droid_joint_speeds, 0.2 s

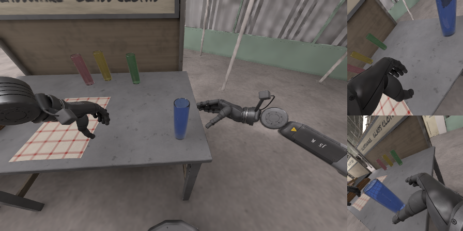R joints 61 61 -57 108 -67 27 -145, 517 -119 120, -13 92 -36, 99 14 -1, 96, tips 15 -12 123, 21 106 124, 4 106 125, -13 107 122, -28 104 102. L joints 109 76 -87 128 78 -67 36, 442 263 125, 0 0 -100, -94 34 0, 50, tips 15 -15 124, 21 -79 126, 4 -80 125, -12 -80 122, -27 -82 109. Torso joints 187. Base. Head 0 36. Camera 158 0 472, 71 0 -71, 0 -100 0

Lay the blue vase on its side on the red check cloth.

[-0.38, -0.21, 0.30, -0.21, 0.53, 0.01, -0.55, 0.00, 0.000, 0.000, 0.000, 0.000, 0.000, 0.000, 0.000, 0.000, 0.000, 0.000, 0.000, 0.000, 0.000, 0.000, 0.000, 0.00, 0.00, 0.00, 0.00, 0.00, 0.00, 0.00, 0.48, 0.000, 0.000, 0.000, 0.000, 0.000, 0.000, 0.000, 0.000, 0.000, 0.000, 0.000, 0.000, 0.000, 0.000, 0.000, 0.000, 0.000, 0.000, 0.00, 0.00, 0.00]
